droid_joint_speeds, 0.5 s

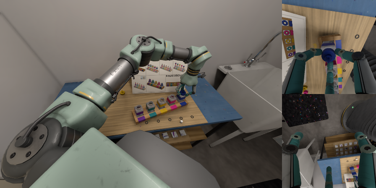R joints -7 112 22 118 -101 113 87, 335 -421 278, 0 0 -100, 0 100 0, 142, tips 0 -82 147, 71 41 147, -71 41 147. L joints 100 9 -109 65 -101 93 -78, 594 38 119, 0 0 -100, -23 -97 0, 36, tips 0 26 146, 23 -16 146, -23 -9 145. Torso joints 345. Base. Head 32 47. Camera 93 40 559, 57 37 -73, 54 -84 0

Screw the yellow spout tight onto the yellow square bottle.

[0.00, 0.00, 0.00, 0.00, 0.00, 0.00, 0.00, 0.00, 0.000, 0.000, 0.000, 0.000, 0.000, 0.000, 0.000, 0.000, 0.000, 0.21, 0.22, 0.03, 0.27, 0.02, 0.15, 0.54, 0.64, 0.000, 0.012, 0.000, 0.010, -0.003, 0.000, -0.011, -0.011, 0.002, 0.000, 0.000, 0.000, 0.000, 0.00, 0.00]
